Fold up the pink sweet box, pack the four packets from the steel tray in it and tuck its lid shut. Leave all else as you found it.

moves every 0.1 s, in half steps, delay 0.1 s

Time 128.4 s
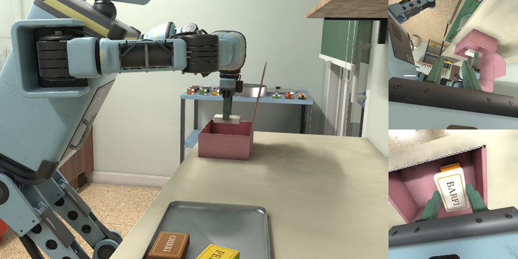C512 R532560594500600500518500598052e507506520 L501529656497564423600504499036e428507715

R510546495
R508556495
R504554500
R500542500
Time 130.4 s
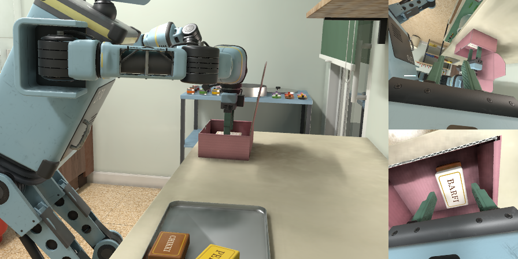C512 R534570593500600500518500598072e507513520 L501529656497564423600504499036e428507715

R491424453
R483456411e507474409
R478486380500502500500e499486373
R476498368500508500500e488494365
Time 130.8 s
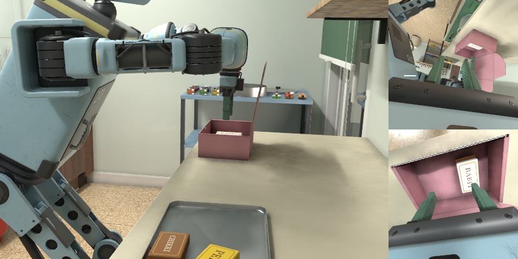C512 R531557579500600500518500598072e509506508 L501529656497564423600504499036e428507715

R474500368498514502500
R473504370498524502500
R473502370498534502500
R474502368498538502500e445500379
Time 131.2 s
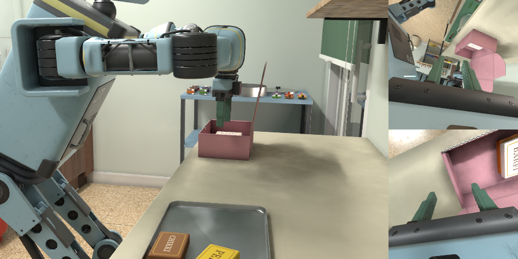C512 R526557550501600500532499595072e504506479 L501529656497564423600504499036e428506715

R474502368498538502500e436498386
R472502368498536502500e424502389
R473502370498536500500e415500398
R475504370498536500500
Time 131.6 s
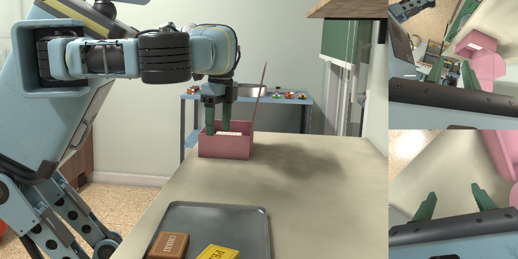C512 R520557521500600500557500582072e490506453 L501529656497564423600504499036e428507715

R475504370498536500500
R475506370500536502500
R475506372500536502500
R475506372498536500500
